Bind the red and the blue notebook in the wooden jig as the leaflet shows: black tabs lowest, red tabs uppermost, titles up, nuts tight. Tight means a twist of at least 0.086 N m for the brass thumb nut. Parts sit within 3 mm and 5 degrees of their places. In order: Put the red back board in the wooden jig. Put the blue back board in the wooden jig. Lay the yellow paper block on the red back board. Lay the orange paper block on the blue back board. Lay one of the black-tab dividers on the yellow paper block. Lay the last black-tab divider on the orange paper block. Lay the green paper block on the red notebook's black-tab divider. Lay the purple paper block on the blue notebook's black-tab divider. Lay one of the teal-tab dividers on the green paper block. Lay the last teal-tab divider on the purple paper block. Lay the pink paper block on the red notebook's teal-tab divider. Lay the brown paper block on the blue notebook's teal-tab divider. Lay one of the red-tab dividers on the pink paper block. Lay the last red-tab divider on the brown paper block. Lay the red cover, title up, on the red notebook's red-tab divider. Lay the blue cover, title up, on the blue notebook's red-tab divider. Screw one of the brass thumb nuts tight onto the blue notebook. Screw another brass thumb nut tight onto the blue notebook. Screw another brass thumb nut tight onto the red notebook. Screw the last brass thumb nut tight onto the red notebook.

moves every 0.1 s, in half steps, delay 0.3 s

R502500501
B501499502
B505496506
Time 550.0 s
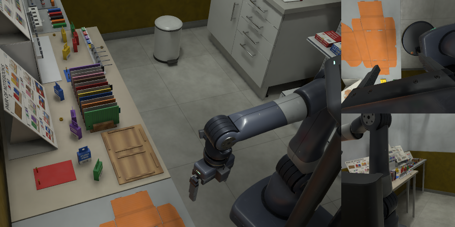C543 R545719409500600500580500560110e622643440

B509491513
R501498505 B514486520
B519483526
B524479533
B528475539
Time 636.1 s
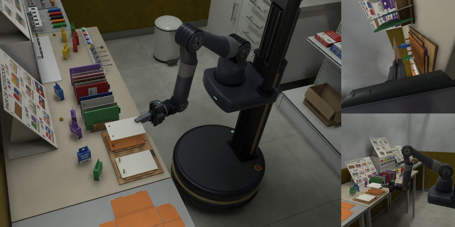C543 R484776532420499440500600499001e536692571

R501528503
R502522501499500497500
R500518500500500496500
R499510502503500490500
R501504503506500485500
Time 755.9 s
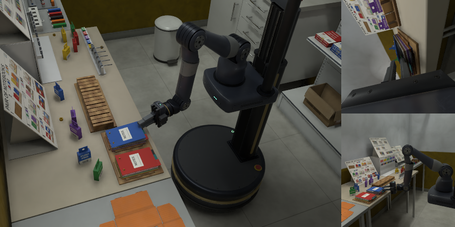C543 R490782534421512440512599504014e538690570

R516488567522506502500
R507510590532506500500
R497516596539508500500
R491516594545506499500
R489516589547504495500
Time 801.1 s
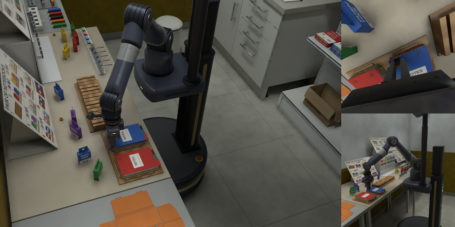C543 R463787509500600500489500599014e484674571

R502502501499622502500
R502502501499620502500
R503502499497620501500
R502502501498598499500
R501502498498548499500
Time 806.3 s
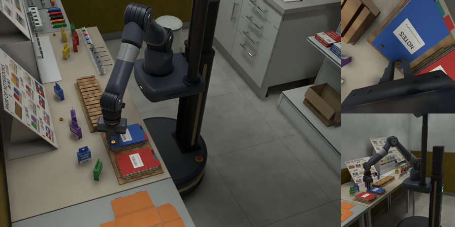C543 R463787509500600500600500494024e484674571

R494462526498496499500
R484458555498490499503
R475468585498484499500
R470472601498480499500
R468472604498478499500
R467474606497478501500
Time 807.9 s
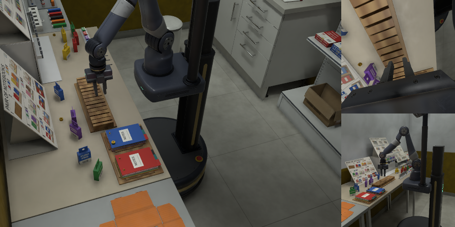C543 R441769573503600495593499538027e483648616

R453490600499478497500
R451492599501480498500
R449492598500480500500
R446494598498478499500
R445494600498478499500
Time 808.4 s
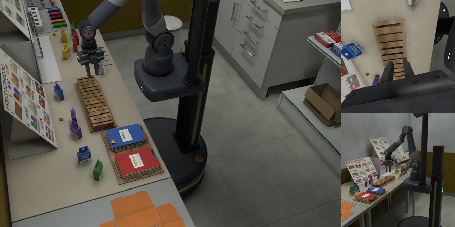C543 R428765600505600494583499556027e480647626

R444496595500480500500
R443498596500478500500
R440500597501478498500
R440500597501478498500
R441502593498480499500
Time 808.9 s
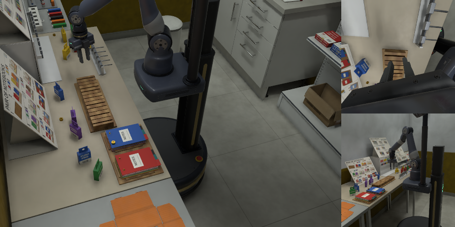C543 R415764624507600493572500570027e474649633

R440504594498480499500
R437504595500478500500
R438506593500478500500
R439508592499480497500
R438510589499480497500
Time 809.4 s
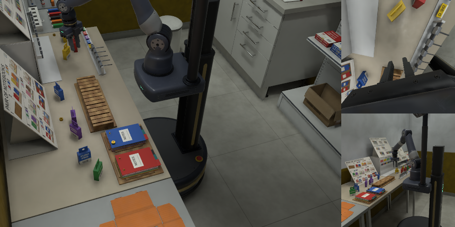C543 R399764650510599493556500583027e461656643

R435514590500478500500
R442524582500480500500
R462552561500486500500
R480576537500492500500
R496570514
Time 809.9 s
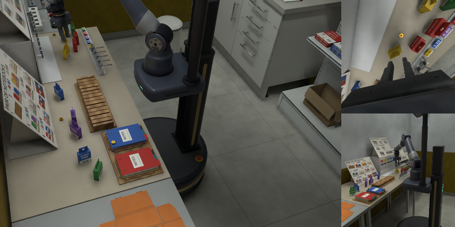C543 R382767675513599495538500592027e446669655

R505554503502498501500
R505528499
hold
hold
hold
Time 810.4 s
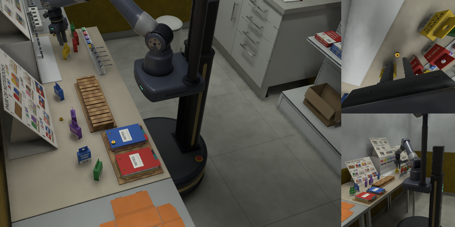C543 R376783684514599496531500595027e437682661

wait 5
R504498498
hold
hold
hold
R502506501500494500500
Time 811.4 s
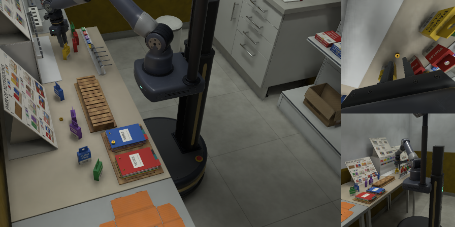C543 R377784683514599496531500595027e437682661

R502514501500486500500
R501522498500478500500
R501526498500474500500
R501528498500476500500
R503524499499480502500
R503522499499488502500
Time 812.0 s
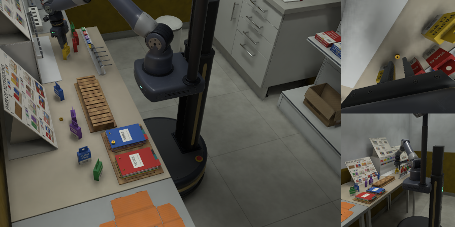C543 R377787684514599497522500598027e436683661

R504522500
R504514500
hold
hold
R503500499500500500473
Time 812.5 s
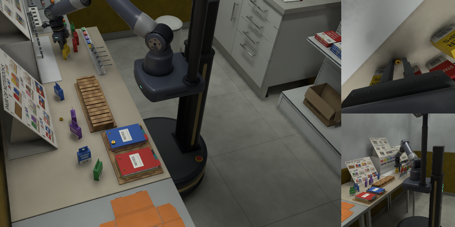C543 R377794683514599499507500600027e433686661

hold
hold
R501500498
hold
hold
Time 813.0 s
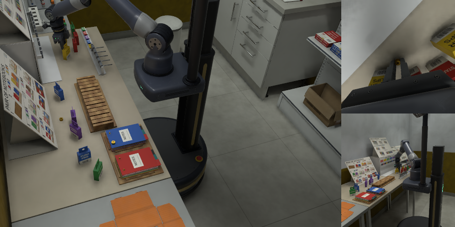C543 R377794684514599499507500600015e433686661

R497476501
R493448500
R488418500
R490402497500498500500
R501400479500484500500
R515414455501464498500
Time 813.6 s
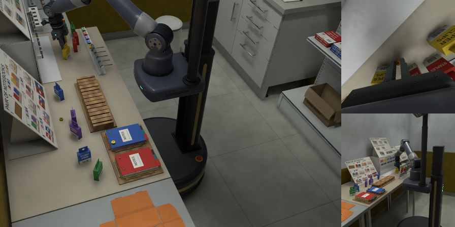C543 R376785684514599499507500600014e436682660

R535450430501446498500
R549484413498432499500
R556502405498428499500
R555506403500426500500
R554508404500426500500
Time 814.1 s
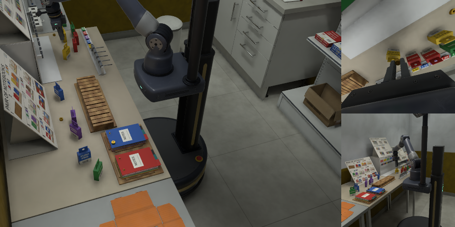C543 R380767672514599504476500597014e443671653

R555508407498426499500
R554506404498426499500
R553506406498428499500
R554508404498426499500
R552508405498426499500
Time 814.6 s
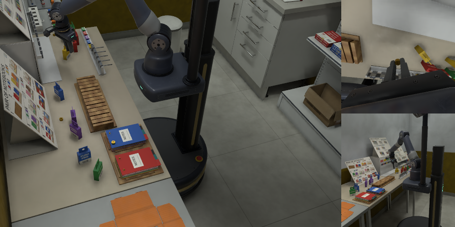C543 R396770644507599512415500553014e457658636

R552506405498428499500
R553506403497426501500
R552508405497426501500
R553508403498426499500
R552508401500426500500
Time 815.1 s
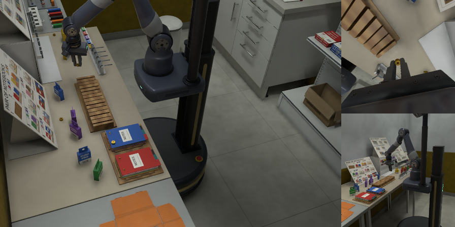C543 R410772617498599514401500485014e468653625

R551508402498428499500
R553508403498428499500
R554508402498426499500
R551506402498426499500
R551506402498428499500
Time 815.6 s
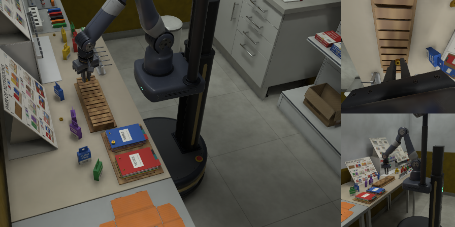C543 R425774590489599510434501425014e476651614

R551508402498428499500
R553508399498426499500
R553508399497426498500
R552508401497426498500
R552508401498426499500
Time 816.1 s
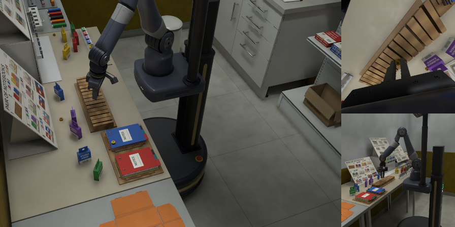C543 R439777563485599501498501400014e481653604

R553508399498426499500
R553508403498430499500
R548506410498434499500
R536508431498448499500
R524510456499466497500
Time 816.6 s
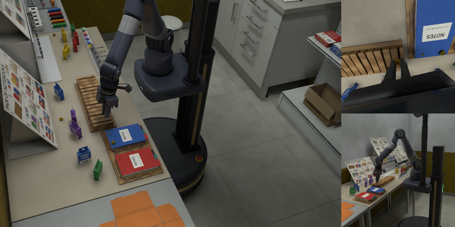C543 R454779536488599492562501422014e485657592

R512506477498484499500
hold
R499498502500500500500
hold
hold
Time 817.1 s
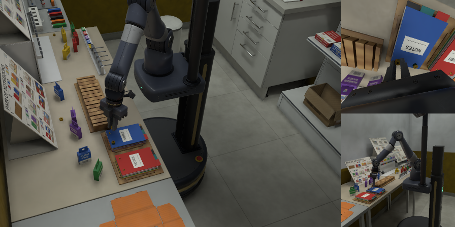C543 R460781525492599488582500442014e487661585

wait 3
R498500503
hold
hold
R501498503
hold
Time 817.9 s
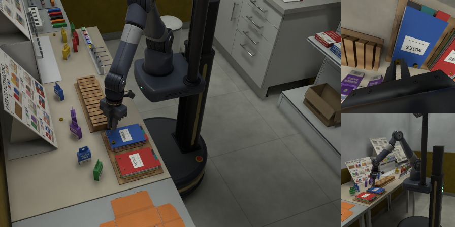C543 R460781525492599489582500442014e486661585

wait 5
R491506492
R484514484
R485516486
R491514495
R497512498
R500510500
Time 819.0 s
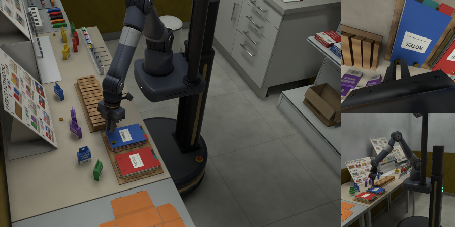C543 R458784523492599489582500442014e484663583

R501506503
hold
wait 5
R501502503500500500510
R501502503500500500508
hold
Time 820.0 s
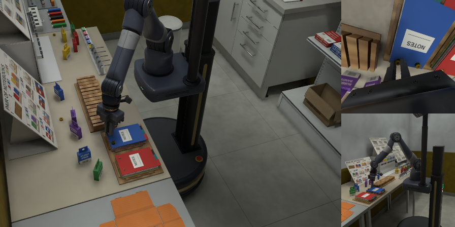C543 R457785522492599488582500442014e484664581

hold
R501498503504500498500
R502498504510500492500
R502498504513500489500
R502498504515500490500
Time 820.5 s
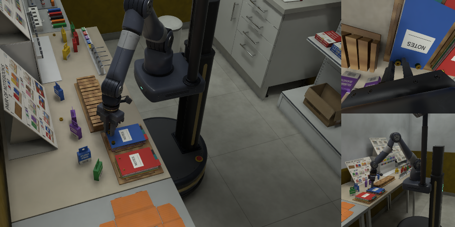C543 R457786522492599489582500442022e484665581

R502500504511498493500
R501498503505492496500
R501498503501492498478
R501498503500496500500
hold
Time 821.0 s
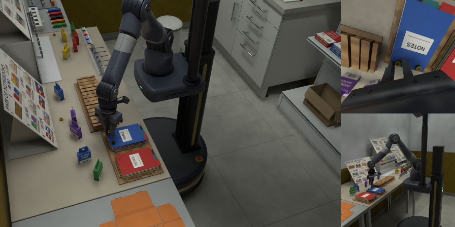C543 R458786523500600500583500445022e482668578

hold
R502500501500526500500
R502500501500574500500
R501500503500608500500
R501500503499620502500
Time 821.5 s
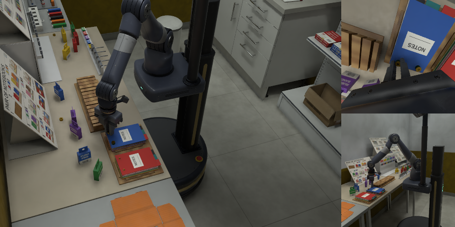C543 R458786523500600500583500444014e482668578

R501500503499618502500
R501500503500620500500
R501500503500622500500
R501500503500620500500
R501500503500620500500
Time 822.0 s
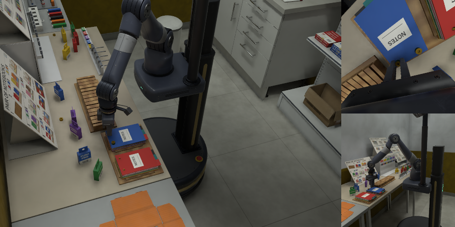C543 R458786523500600499486499401014e482667578

R501500503500620500500
R501500503500620500500
R501500503500620500500
R501500503500618500500
R501500503500620500500
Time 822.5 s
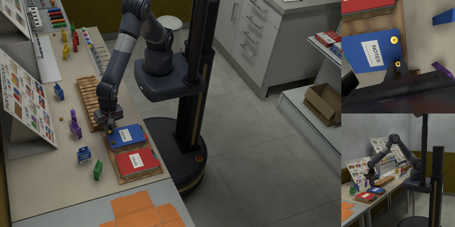C543 R458786523499600500408499460014e482667578

R501500503500620500500
R501500503500620500500
R502500501500622500500
R502500501500620500500
R502500501500620500500
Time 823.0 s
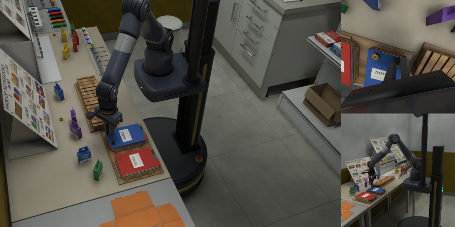C543 R458786523500600500432500573014e482668578

R502500501500620500500
R502500501500620500500
R502500501500622500500
R502500501500622500500
R502500501500620500500
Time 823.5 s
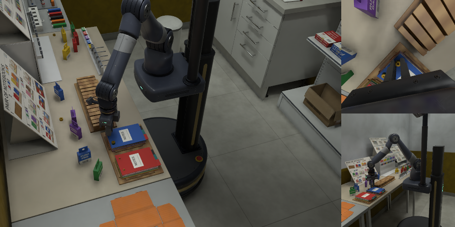C543 R458786523500600500536500593014e482668578

R502500501500620500500
R500500500500620500500
R500500500500596500500
R500500500499546502500
hold
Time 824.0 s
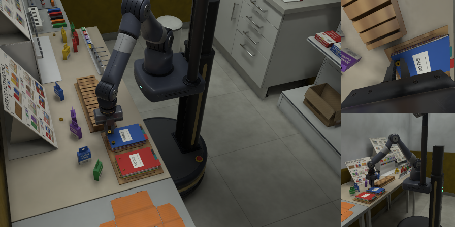C543 R458786523500600500598500519014e482668578

R502500501500500500500
hold
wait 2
R500500500500498500510
R500500500500498500508
hold
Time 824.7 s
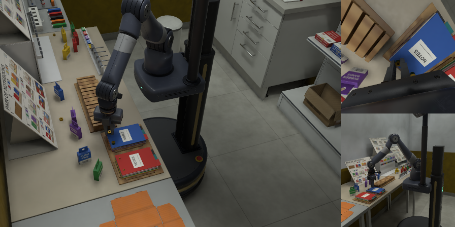C543 R458786523500600500599500487014e482668578

R501498503
R501498503498474499500
R501498503498426499500
R499498502500392500500
R499498502500384500500
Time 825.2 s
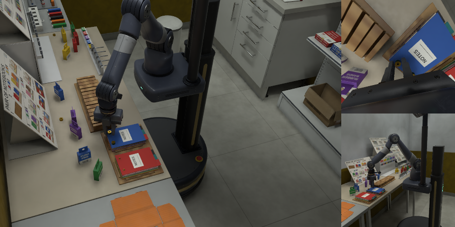C543 R458786523500600500599500490022e482668578

R501498503500380500500
R501498503498382499500
R502500501498382499500
R499500502500382500500
R501498503500382500500
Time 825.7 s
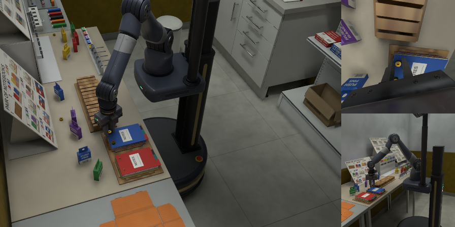C543 R458786523500600500562500579022e482668578

R501498503501380498500
R501498503501380498500
R499500502500382500500
R499498502498382499500
R502498501498382499500
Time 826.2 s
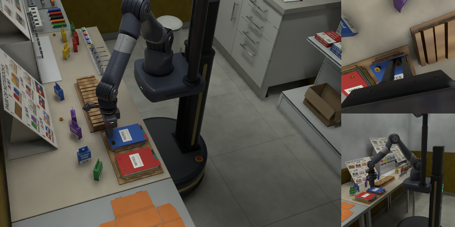C543 R458786523500600501456500590022e482668578

R501498503500380500500
R501500503500380500500
R499498502500382500500
R499498502500382500500
R502498501500382500500
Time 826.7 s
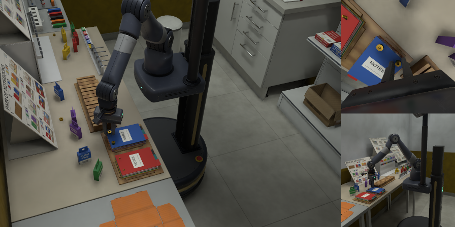C543 R458786523500600500400500501022e482668578

R502500501501380498500
R501500503501382498500
R499498502498380499500
R499498502498382499500
R501498503500380500500
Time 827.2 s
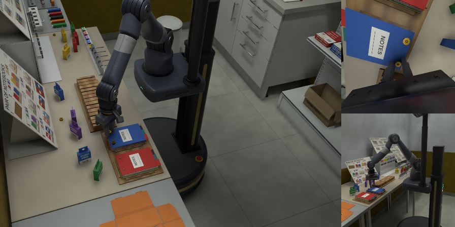C543 R458786523500600501465501406022e482668578

R501498503500382500500
R501498503498382499500
R499498502498410499478
R500498500500454500500
hold
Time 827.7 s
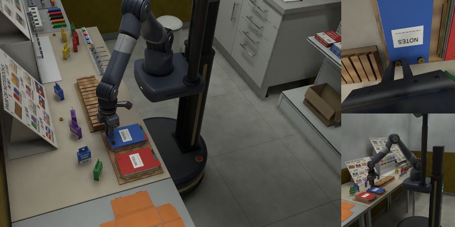C543 R458786523500600500568500427022e482668578

hold
R501500503500528500500
R501500503500576500500
R501500503500608500500
R501500503500618500500
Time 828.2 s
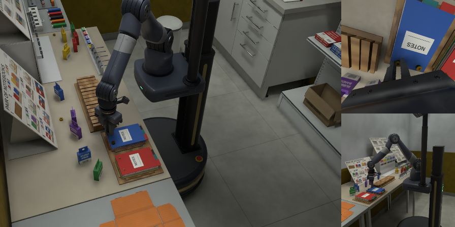C543 R458786523500600500580500440014e482668578

R501500503500620500500
R501500503502620501500
R501500503502620501500
R502500501502620501500
R502500501500620500500
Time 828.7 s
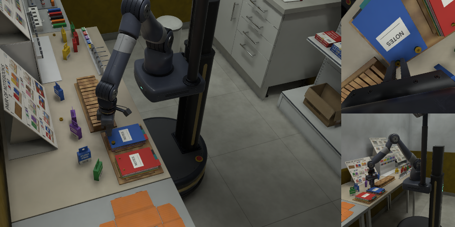C543 R458786523500600500481500402014e481668578

R502500501500620500500
R502500501500618500500
R502500501500622500500
R501500503500620500500
R501500503500620500500
